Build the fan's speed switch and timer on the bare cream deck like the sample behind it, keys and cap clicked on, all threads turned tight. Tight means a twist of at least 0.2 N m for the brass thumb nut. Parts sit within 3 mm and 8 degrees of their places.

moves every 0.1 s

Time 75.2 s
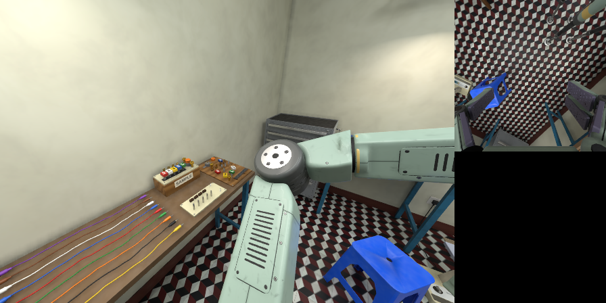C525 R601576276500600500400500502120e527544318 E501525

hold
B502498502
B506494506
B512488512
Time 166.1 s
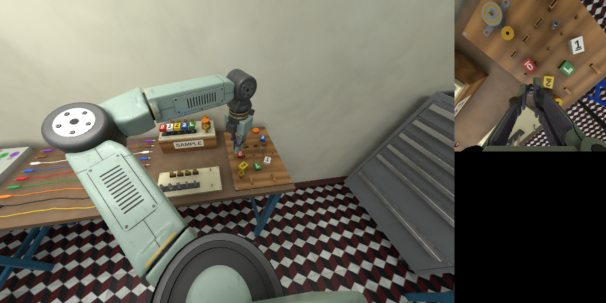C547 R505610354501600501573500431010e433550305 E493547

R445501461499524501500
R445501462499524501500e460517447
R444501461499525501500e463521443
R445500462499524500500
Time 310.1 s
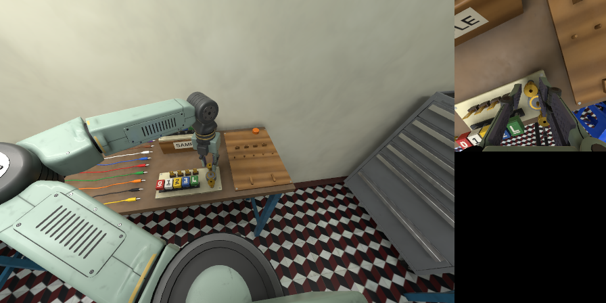C547 R481619343500600500599500486032e417551280 E493547

R500500499500441500500
R500500499500441500500e499502499
R500500499501441500500e500500499
R501500500501447500500
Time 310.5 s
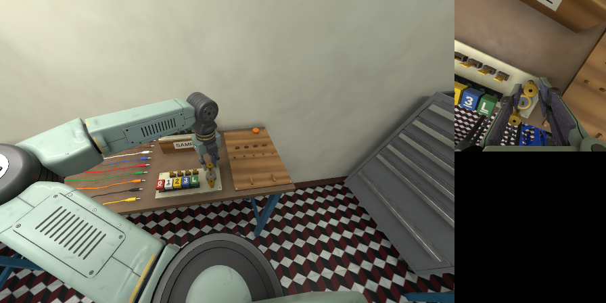C547 R481619342500600500578500563032e417551279 E493547

R500500500500457500500e501497500
R500500500500474500500
hold
hold
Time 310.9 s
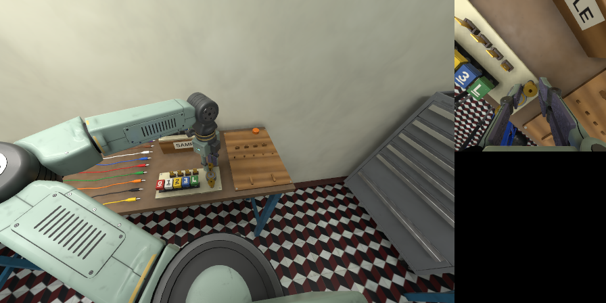C547 R481619342500600500554500584032e417550279 E493547

hold
R500500500500501500481
R500500500500504500500
R500500500500516500500
R500500500500531500500e496514502
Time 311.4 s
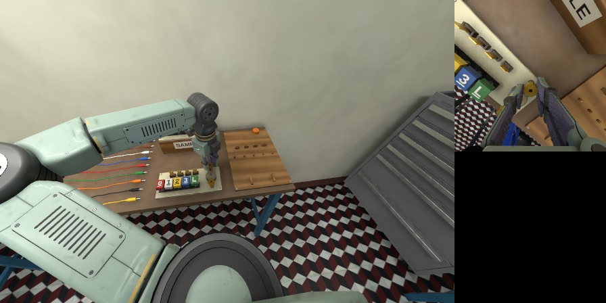C547 R481619342500600500562500579023e417551279 E493547

R500500500500545500500
R500500500499554500500
R500500500499557500500
R500500500499558500500
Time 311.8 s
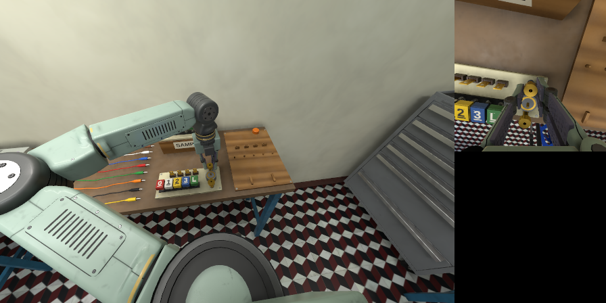C547 R481619342500600500598500520023e415558281 E493547

R500500500500559500500
R500499499500559500500
R500499499500559500500
R500499499500559500500e498518503
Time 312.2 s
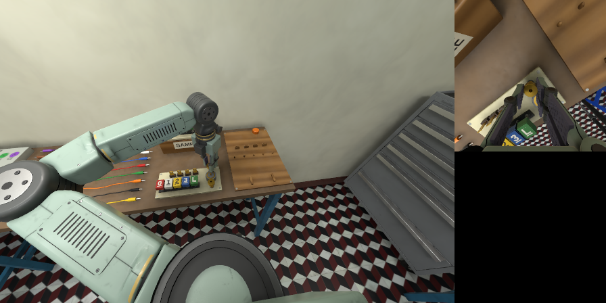C547 R481619342500600500580500440023e414564282 E493547

R500499499499558500500
R500499499499559500500
R500499499500558500500
R499499499500559500500
